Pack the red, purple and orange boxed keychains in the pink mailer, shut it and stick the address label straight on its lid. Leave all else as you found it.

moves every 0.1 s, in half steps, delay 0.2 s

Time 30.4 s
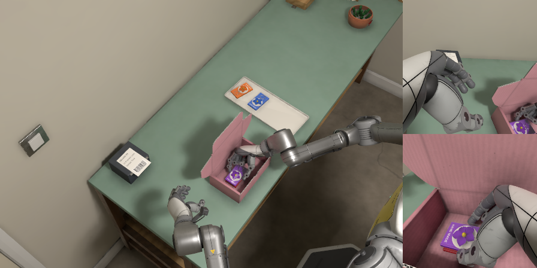C556 R524867447464578448420504560032t513518634i516582636m507548568r489547560e650837474 L485821400545567559580500440048t513481634i525417635m506417635r489416631e521788274

R508470504t499496500i500504500
R515446507t500497500m500500502r500499502
R525434512t500499500m500499506r500499505
R536436519t500501500m500500506r500499506
R551438531499502498500m500500507r500499506
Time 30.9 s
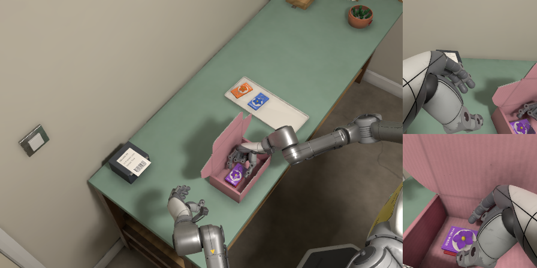C556 R526860448464578448420503561037t513514634i516586636m507548569r489546561e652835478 L485821400545567559580500440048t513481634i525417635m506417635r489416631e521788274

R566444545501504497500m500500506r500499505e551464548
R572456562503506497500m500499505r500498505
R574468574503506497500
R569478582501506497500m500500502
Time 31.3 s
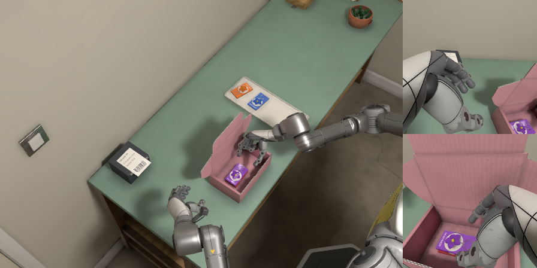C556 R536848454463578450422503562036t513515634i516586636m507548577r489545568e659830485 L485821400545567559580500440048t513481634i525417635m506417635r489416631e521788274

R560486589501508497500
R548492596502508495500e554452534
R535494602502508495500e542448534
R518496606503508497500
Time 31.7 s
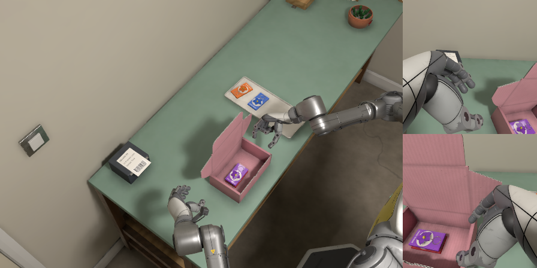C556 R551843472462580453426504567036t513515634i516586636m507547580r489543571e675822493 L485821400545567559580500440048t513481634i525417635m506417635r489416631e521788274

R502496605503508497500
R492496606503508497500
R485498605504508499500
R481498604504508499500
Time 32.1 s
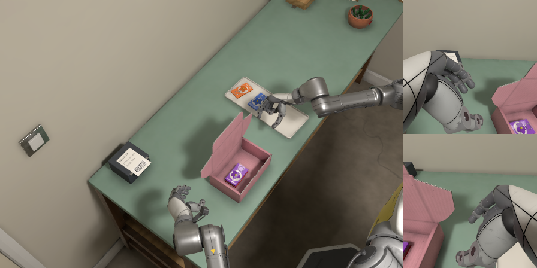C556 R555843498462582457430505571036t513515634i516586636m507547580r489543571e680810500 L485821400545567559580500440048t513481634i525417635m506417635r489416631e521788274

R479498605505508496500
R477500603505508496500
R475502600504510499500
R475506600506510498500
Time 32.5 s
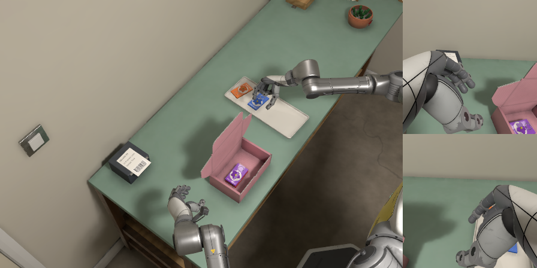C556 R550843522462584461434505575036t513515634i516586636m507547580r489543571e673804504 L485821400545567559580500440048t513481634i525417635m506417635r489416631e521788274

R473508598505510496500
R471514595505510496500
R472522584506508498500
R474536566506508498500
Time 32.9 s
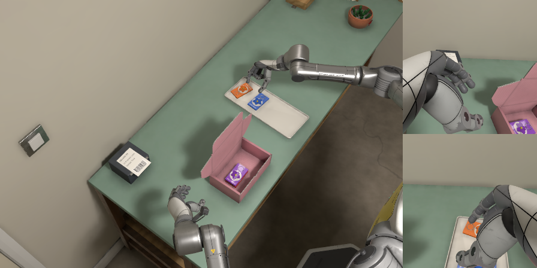C556 R544844544461585464439505579036t513515634i516586636m507547580r489543571e659801504 L485821400545567559580500440048t513481634i525417635m506417635r489416631e521788274

R477542548
R487528524504504499500
R498510505
hold
